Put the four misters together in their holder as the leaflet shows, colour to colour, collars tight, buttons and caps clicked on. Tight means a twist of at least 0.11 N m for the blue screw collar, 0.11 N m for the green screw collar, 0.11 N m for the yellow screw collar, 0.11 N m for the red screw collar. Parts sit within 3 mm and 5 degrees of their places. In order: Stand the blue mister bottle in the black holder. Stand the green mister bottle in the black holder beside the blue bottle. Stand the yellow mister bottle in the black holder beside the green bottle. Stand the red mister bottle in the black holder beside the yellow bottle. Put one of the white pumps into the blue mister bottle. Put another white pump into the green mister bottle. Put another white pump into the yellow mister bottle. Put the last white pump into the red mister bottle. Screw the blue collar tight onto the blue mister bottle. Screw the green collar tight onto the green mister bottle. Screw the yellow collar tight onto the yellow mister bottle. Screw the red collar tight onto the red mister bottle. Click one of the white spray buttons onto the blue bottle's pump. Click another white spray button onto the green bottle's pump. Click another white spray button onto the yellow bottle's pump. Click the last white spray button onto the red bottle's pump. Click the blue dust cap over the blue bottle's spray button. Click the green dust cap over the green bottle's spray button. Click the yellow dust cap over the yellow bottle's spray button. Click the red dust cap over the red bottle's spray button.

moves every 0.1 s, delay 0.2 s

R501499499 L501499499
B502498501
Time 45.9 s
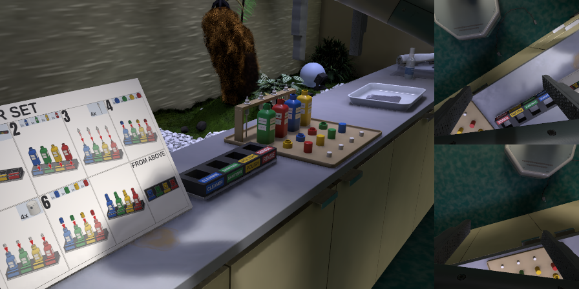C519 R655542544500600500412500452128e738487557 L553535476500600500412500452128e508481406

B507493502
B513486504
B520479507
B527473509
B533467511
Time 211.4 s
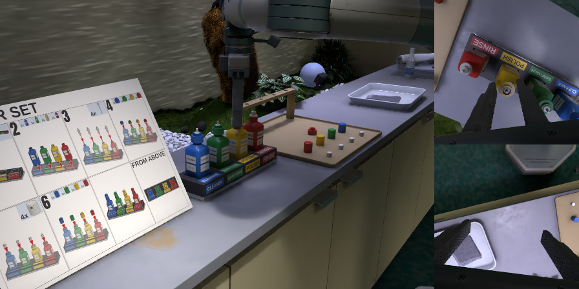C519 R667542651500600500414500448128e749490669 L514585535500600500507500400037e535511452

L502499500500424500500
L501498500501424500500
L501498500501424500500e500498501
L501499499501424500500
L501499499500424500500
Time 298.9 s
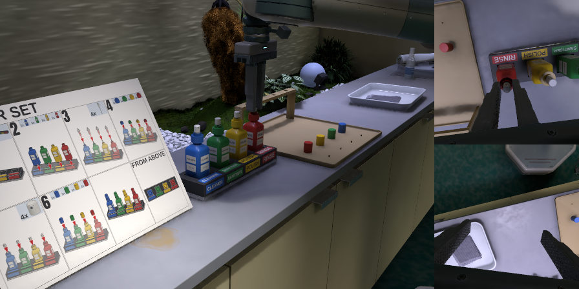C519 R667542652500600500414500448128e749490669 L525581550500600500439500420027e532506465

L502495499
L502487499
L503478501500500500505
L509475507
L519479515500500500513
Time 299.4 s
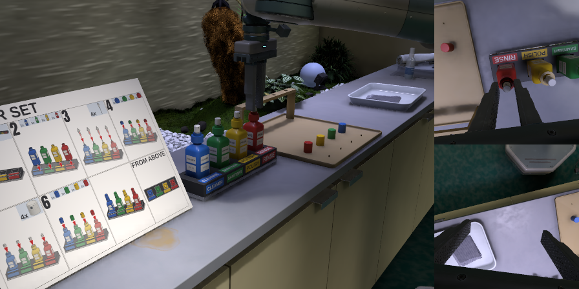C519 R667542651500600500414500448128e749490669 L525579550500600500439500420027e532505465

L532491527
L544503537e494485542
L551514543
L554520545
L555523545
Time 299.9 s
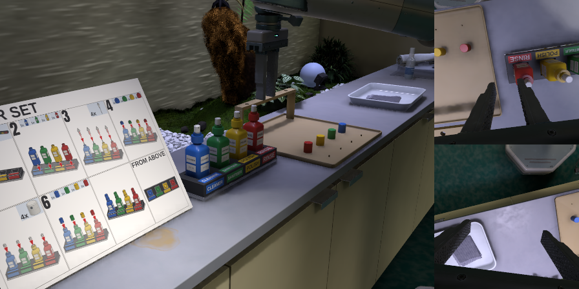C519 R667542651500600500414500448128e749490669 L535574559500600500439500420040e531501472

L556523545e497497564
L556524545e500498567
L556524546e504498571
L555524546
L555524546
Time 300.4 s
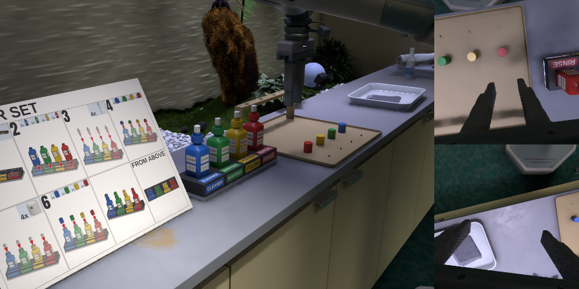C519 R667542652500600500414500448128e749490669 L556583577500600500440499420040e529498495

L555524546
L555524546
L555524545e522512572
L555524545e527512572
L555524545
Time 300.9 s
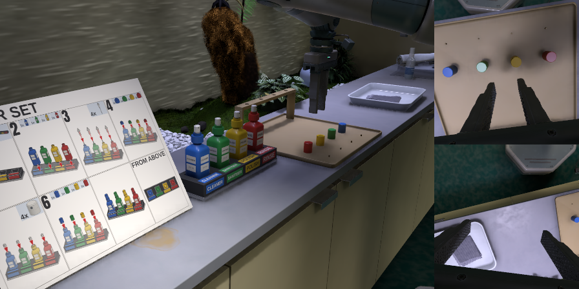C519 R667542652500600500414500448128e749490669 L580594597500600500439499420040e535501530

L553523543
L545520537
L534515528
L521509517
hold
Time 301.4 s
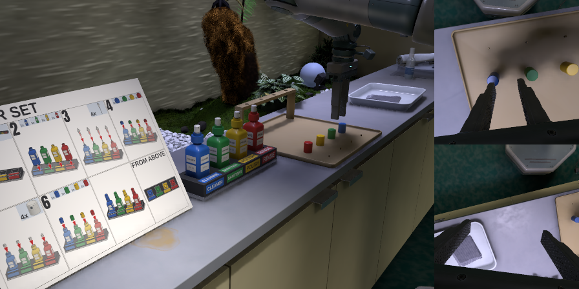C519 R667542652500600500414500448128e749490669 L598602612500600499439500420040e544505550

hold
hold
L501499499500499500500
hold
hold
L500499499500500500500
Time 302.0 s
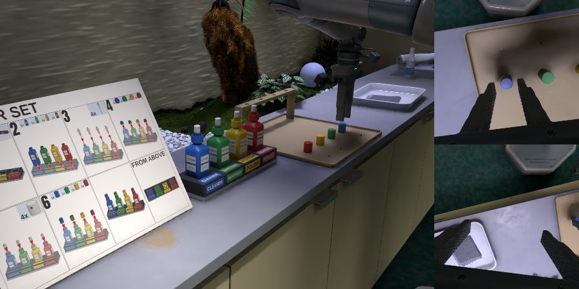C519 R667542652500600500414500448128e749490669 L602604615500600500440500420040e548507556

L499501499
L499507499
L499515499500500500495
L500521499
L500522499
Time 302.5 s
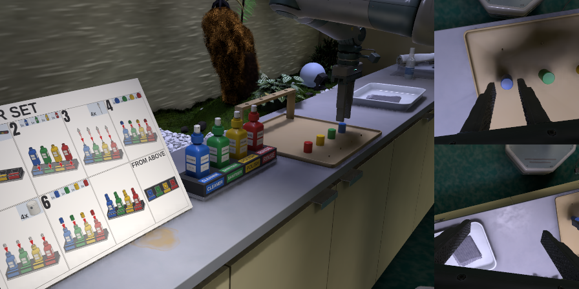C519 R667542652500600500414500448128e749490669 L602605616500600500440500420038e548508556

L500519499
L500513499
hold
hold
hold
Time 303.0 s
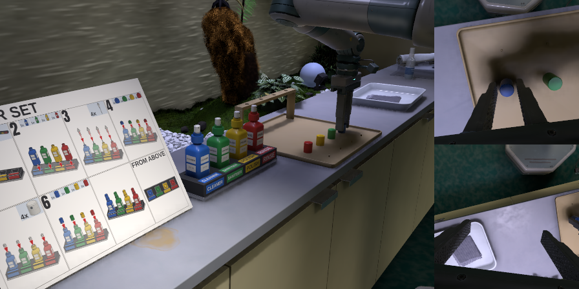C519 R667542652500600500414500448128e749490669 L602613616500600500440500420035e548513558

L500500499500500500465
hold
hold
hold
L500497499e501497501
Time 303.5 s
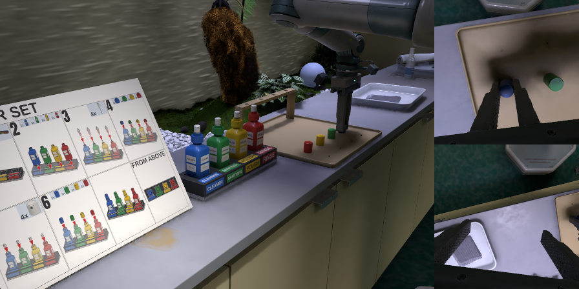C519 R667542652500600500414500448128e749490669 L602613616500600500440500420023e548514558

L500488499e500491499
L500477498e499483496
L496464494
L490456488
L477458476
L465465464
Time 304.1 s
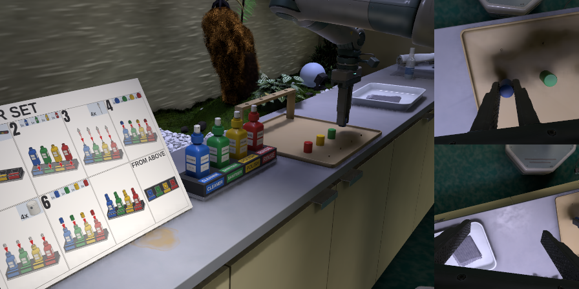C519 R667542652500600500414500448128e749490669 L601604615500600500440500420023e548507555

L456473454e471483443
L452477450500500500500
L451479449
L451479448
L451479448e480493429
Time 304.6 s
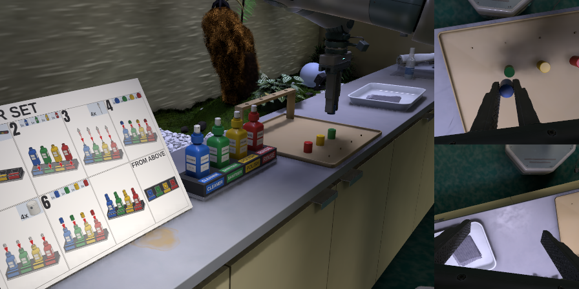C519 R667542652500600500414500448128e749490669 L587594601500600501440500420023e539501538

L451479448e484494428
L451480448e488496428
L451480448e492499429
L451480449e495502429
L451479449e499503431
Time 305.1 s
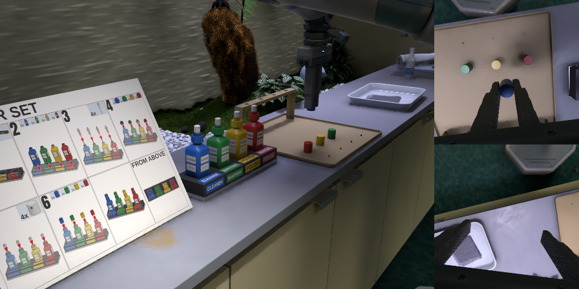C519 R667542652500600500414500448128e749490669 L567586581500600501440501420023e530498509

L451479449
L451480449
L450481449
L450483448
L450485448e511513445
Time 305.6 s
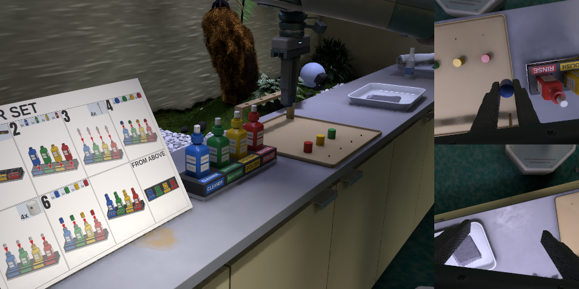C519 R667542652500600500414500448128e749490669 L547578561500600501440501420023e530499480

L450488447e513513448
L450490447
L449492447
L449493447
L449493447
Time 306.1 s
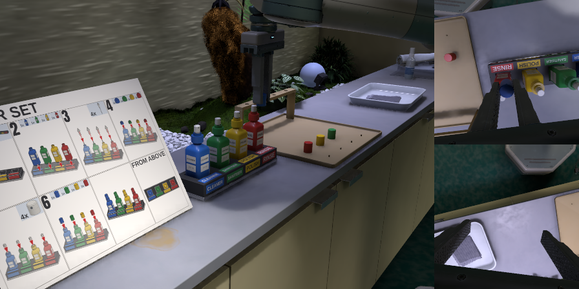C519 R667542651500600500414500448128e749490669 L525572539501600501440501420023e535507454

L449493447
L449493447
L449493447
L450494449
L455494454
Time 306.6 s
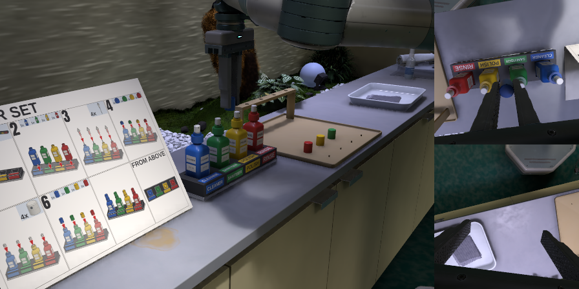C519 R667542651500600500414500448128e749490669 L505570518501600501440501420023e540514441

L463495462
L474495474
L485497484
L493497493500501501500
hold
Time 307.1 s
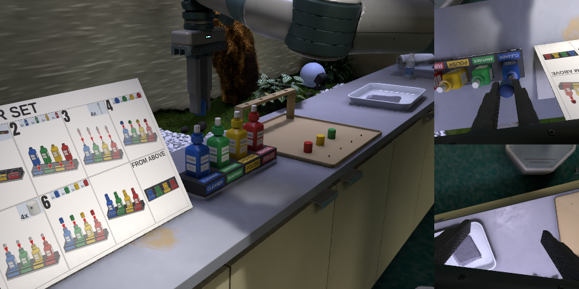C519 R667542651500600500414500448128e749490669 L491569505501600500440501420023e542516438

hold
hold
hold
L502508499
L502517499
L503522499
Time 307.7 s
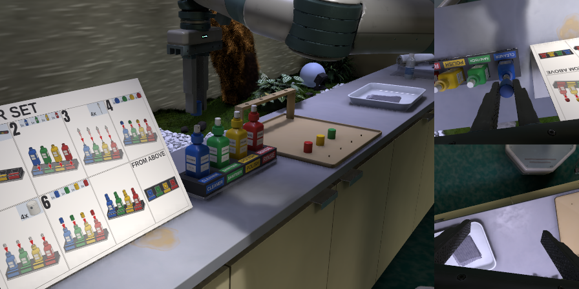C519 R667542651500600500414500448128e749490669 L490569504500600500439500421023e542516438

L502521499
L502515500
L502511500
L501507500
L501507500
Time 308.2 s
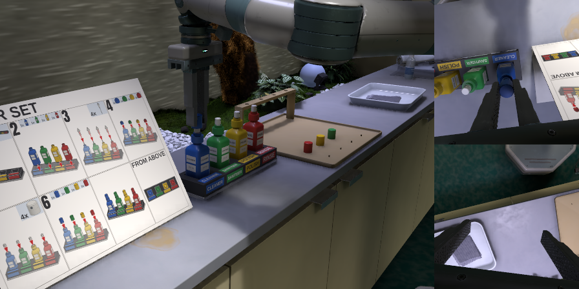C519 R667542651500600500414500448128e749490669 L490577503500600500439500421023e543518437

L501507499
L501507499
L501505500
hold
hold
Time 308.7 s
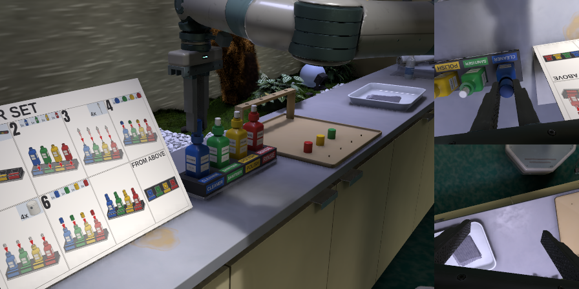C519 R667542651500600500414500448128e749490669 L490579503500600500439500421023e543518436

hold
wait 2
L502502499
L501505499
L501507499
L501509499
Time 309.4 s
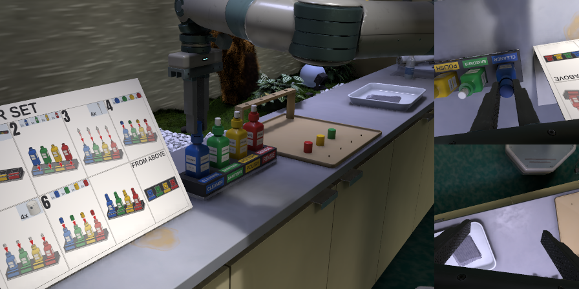C519 R667542651500600500414500448128e749490669 L490580503500600500439500421023e543518436

L501509500
hold
hold
hold
L501505499
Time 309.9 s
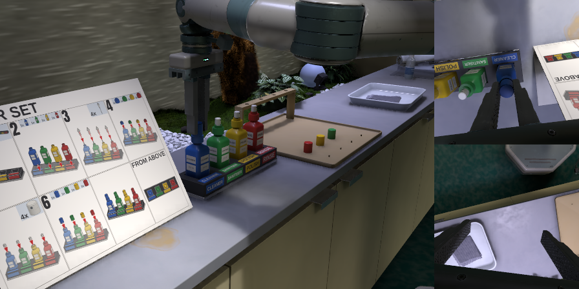C519 R667542652500600500414500448128e748490669 L490581503500600500439500421023e543518437

L501501499500500500514
L501500499
hold
hold
L502494499
L502486500
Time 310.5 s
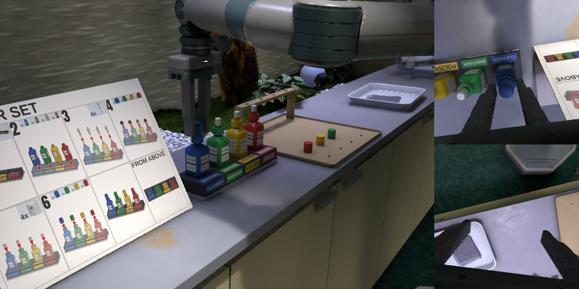C519 R667542651500600500414500448128e749490669 L490581503500600500439500421037e543519436

L502476501e498492505
L508468507e497490506
L517466516e497489507
L531476529e495489510
L543488540
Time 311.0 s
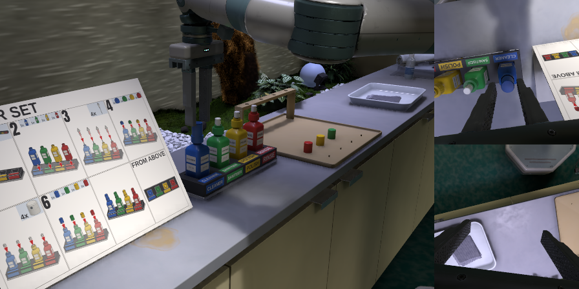C519 R667542651500600500414500448128e749490669 L491574504500600500439500421037e543517437

L551497548
L555502551
L557504553
L558505553
L558505554e485481536
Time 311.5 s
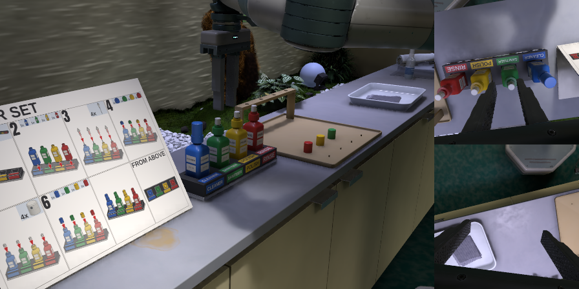C519 R667542651500600500414500448128e749490669 L510571523499600500439499420037e540512443

L558505554501500499503e484480542
L558506554e484479548
L558508554e485478551
L557512553
L556516552
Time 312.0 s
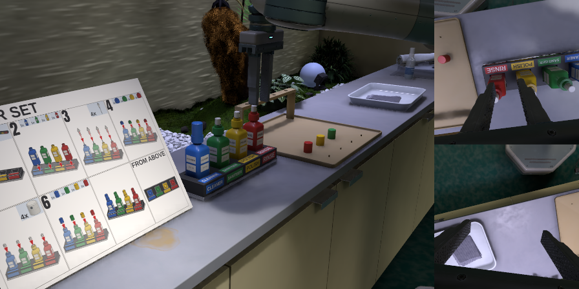C519 R667542651500600500414500448128e749490669 L530573542499600500439499420040e535507455

L555521551
L554526551
L553529551e493495574
L553530550e496497575
L553531550e500501579
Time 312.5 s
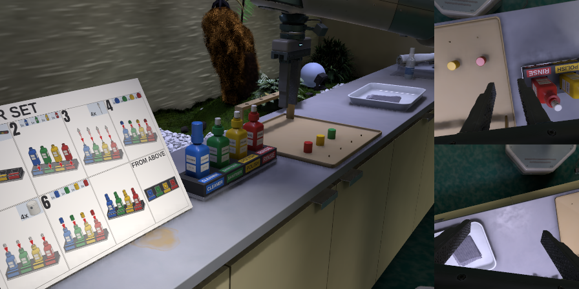C519 R667542652500600500414500448128e749490669 L553582564499600500439499420040e529500484

L553531550501499499500e503505579
L553531550e507508579
L553530550
L552530549
L551529547
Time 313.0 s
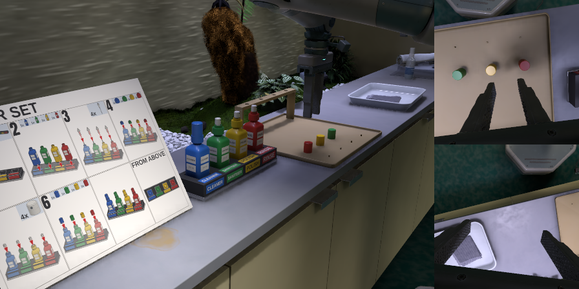C519 R667542652500600500414500448128e749490669 L573594583499600499440499420040e531501515

L543525540
L534519531e517513548
L521512519
L511506509
hold
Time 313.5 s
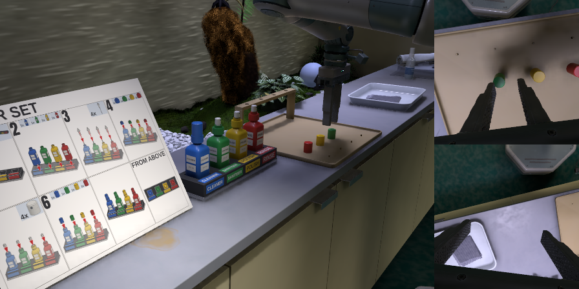C519 R667542652500600500414500448128e749490669 L588603598499600500440499420040e536506535

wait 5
L499499499
hold
hold
hold
L500507499
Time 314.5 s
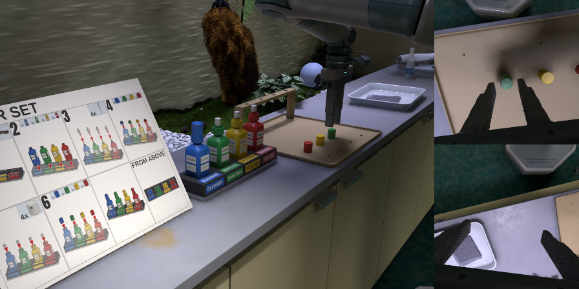C519 R667542652500600500414500448128e749490669 L590604599500600500440500420040e538507539

L500515499500500500495
L500522499
L500523499
L500518499
L500512499
